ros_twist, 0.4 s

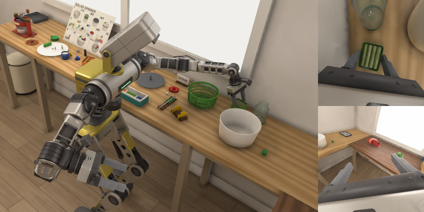R 430 -510 372, 87 38 -30, 48 -79 38, 110. L 565 515 70, 40 3 -92, -37 -91 -19, 59. Base. Camera 752 -1000 1081, -33 72 -60, 88 47 8

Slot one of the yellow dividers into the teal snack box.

right_twist: {linear: {x: 0.125, y: 0.084, z: -0.094}, angular: {x: 0.33, y: 0.47, z: -0.39}}
right_gripper: {position: 0.110}
left_twist: {linear: {x: -0.023, y: -0.074, z: 0.194}, angular: {x: 0.00, y: 0.00, z: 0.00}}
left_gripper: {position: 0.056}
cmd_vel: {linear: {x: 0.000, y: 0.000}, angular: {z: 0.000}}
